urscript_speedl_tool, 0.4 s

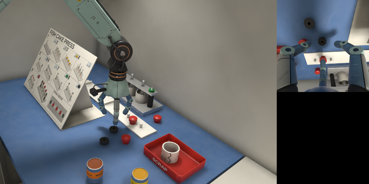R -39 518 787, -1 100 0, -11 0 99, 70, tips 0 -43 147, 37 22 147, -37 22 147. Base. Camera 595, 4 47 88, 100 -9 0

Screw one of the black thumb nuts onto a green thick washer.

speedl(in_tool([0.003, -0.003, 0.069, -0.01, 0.00, -0.02]), a=5)
rq_move(129)
set_thumb([0.000, 0.000, 0.000])
set_index([0.000, 0.000, 0.000])
set_middle([0.000, 0.000, 0.000])
set_base([0.000, 0.000, 0.000])
